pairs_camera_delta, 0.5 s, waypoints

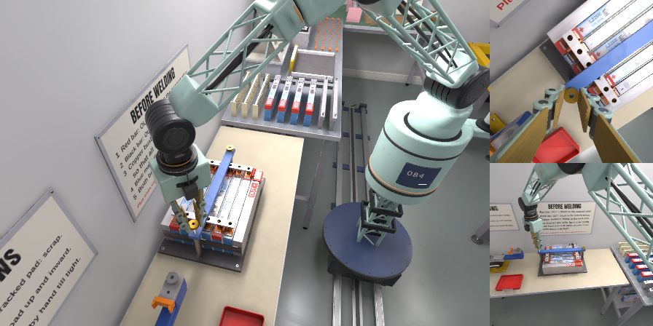R -148 165 820, 1 71 71, 85 -37 36, 27. Camera 904, 0 -72 -70

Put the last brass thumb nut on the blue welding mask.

position x=-1 y=+4 z=+4 rotation rx=-0.9 ry=-1.0 rz=-0.2 grip=-27
